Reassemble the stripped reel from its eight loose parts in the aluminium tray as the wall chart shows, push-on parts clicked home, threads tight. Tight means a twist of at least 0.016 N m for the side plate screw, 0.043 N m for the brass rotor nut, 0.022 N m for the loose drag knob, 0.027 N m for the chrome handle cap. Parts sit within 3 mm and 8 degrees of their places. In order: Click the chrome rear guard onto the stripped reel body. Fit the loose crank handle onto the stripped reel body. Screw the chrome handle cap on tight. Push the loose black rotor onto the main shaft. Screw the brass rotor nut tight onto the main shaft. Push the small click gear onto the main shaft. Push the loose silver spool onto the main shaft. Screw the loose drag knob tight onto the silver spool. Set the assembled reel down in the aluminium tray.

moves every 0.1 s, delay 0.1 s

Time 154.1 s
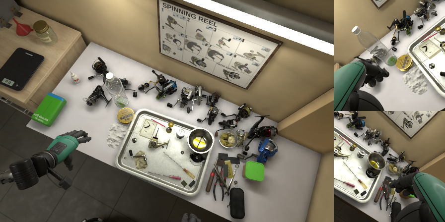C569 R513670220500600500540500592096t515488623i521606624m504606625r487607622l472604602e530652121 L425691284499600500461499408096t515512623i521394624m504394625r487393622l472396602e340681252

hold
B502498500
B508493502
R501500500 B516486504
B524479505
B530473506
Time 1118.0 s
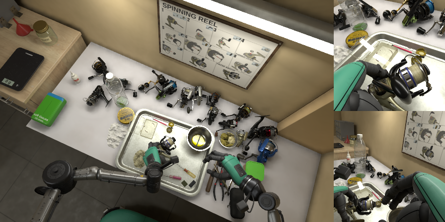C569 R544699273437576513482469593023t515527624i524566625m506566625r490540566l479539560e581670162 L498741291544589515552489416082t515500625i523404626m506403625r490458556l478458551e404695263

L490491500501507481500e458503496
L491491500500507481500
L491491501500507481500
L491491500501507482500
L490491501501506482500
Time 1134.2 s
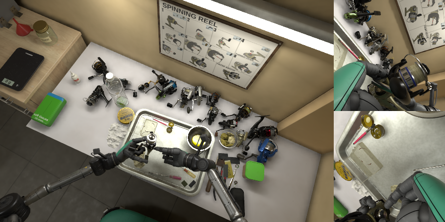C569 R498725295403495525500598522009t514530624i516563625m506545563r490543556l478542551e567680198 L485722290596481477473472408081t515500625i524403626m505403625r490458556l478458551e362713235

R516501496504500499500i499501500m500499506r500498506l501498505
R516500496504500499500m500499504r500498506l500498504
R514500496504500499500i499501500m500499506r500500503l501498504
Rt501499500m500500505r500500502l501498503
R502500499m500500505r500500502l501499503
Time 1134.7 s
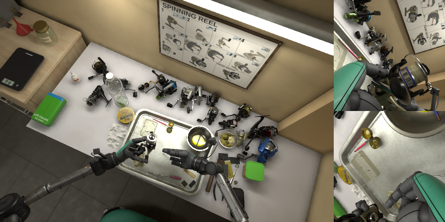C569 R505726293403495525502596528009t514530624i515564625m506543571r490540562l479539556e570681194 L485722290596481477473472408081t515500625i524403626m505403625r490458556l478458551e362713235

Rr500500502
Rm500500502r500500502
R501499499r500500502l500501501
R512493494
R527486487
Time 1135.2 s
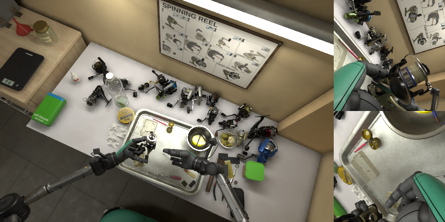C569 R507725292403495525502596527010t515529624i515564625m506544574r490540566l479539559e570681193 L485722290596481477473472408082t515500625i524403626m505403625r490458556l478458551e362713235

R538481483l500500501
R541481482e513489476
R540481482e511489477 L503501500500498506500
R539481482e509491479 L506503501500495512500
R537482483e508493480 L508503502501494517500
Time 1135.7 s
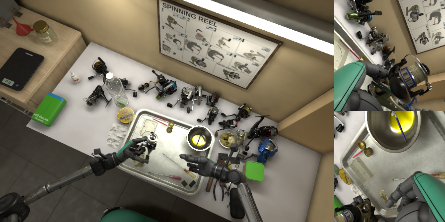C569 R526716283403495525502596528010t515529624i515564625m506544574r490540566l478539560e576676181 L486723291597489480478470407082t515500625i524403626m505403625r490458556l478458551e362711236

R534483485e506494483 L509504501501493518500
R528487488504498498500e505496487 L509504502501493518500
R521489491510495494500 L509504502500493517500
R515493493513493491500 L509505502500493518500
R511492495515492490500 L510503501500493518500
